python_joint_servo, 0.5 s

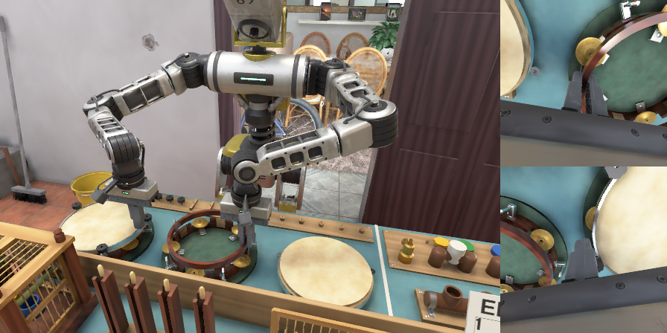R joints 67 43 -73 94 -107 92 -131, 469 -205 894, 0 0 -100, 1 -100 0, 0. L joints 86 23 -105 93 -95 74 -108, 439 65 871, 0 0 -100, 1 -100 0, 8. Torso joints 432. Base. Camera 998 214 1398, -85 -21 -48, -25 97 0
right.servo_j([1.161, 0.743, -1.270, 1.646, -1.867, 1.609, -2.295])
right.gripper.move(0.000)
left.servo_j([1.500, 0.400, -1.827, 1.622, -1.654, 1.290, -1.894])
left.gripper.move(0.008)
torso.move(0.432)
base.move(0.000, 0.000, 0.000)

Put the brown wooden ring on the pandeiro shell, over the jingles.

right.servo_j([1.161, 0.742, -1.270, 1.646, -1.868, 1.608, -2.294])
left.servo_j([1.488, 0.387, -1.861, 1.606, -1.666, 1.254, -1.890])
left.gripper.move(0.024)
